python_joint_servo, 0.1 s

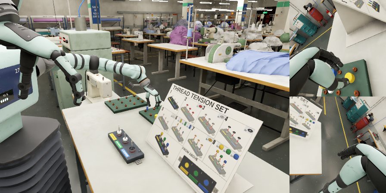R joints 105 95 -65 111 -117 98 -166, 467 -309 1225, 0 0 -100, 100 0 0, 81, tips 13 -10 103, 18 89 104, 3 90 105. L joints 39 73 -37 87 94 -53 13, 557 397 898, 3 -1 -100, -94 33 -3, 27, tips 13 -20 104, 20 -59 105, 6 -59 105. Torso joints 252. Base. Camera 664 -575 1336, -14 92 -37, 99 15 -1
right.servo_j([1.839, 1.649, -1.137, 1.941, -2.037, 1.712, -2.900])
right.gripper.move(0.081)
right.move_thumb(0.013, -0.010, 0.103)
right.move_index(0.018, 0.089, 0.104)
right.move_middle(0.003, 0.090, 0.105)
left.servo_j([0.687, 1.279, -0.640, 1.527, 1.632, -0.931, 0.222])
left.gripper.move(0.027)
left.move_thumb(0.013, -0.020, 0.104)
left.move_index(0.020, -0.059, 0.105)
left.move_middle(0.006, -0.059, 0.105)
torso.move(0.252)
base.move(0.000, 0.000, 0.000)

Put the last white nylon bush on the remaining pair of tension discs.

left.servo_j([0.762, 1.196, -0.630, 1.266, 1.726, -0.970, 0.031])
left.move_thumb(0.013, -0.019, 0.104)
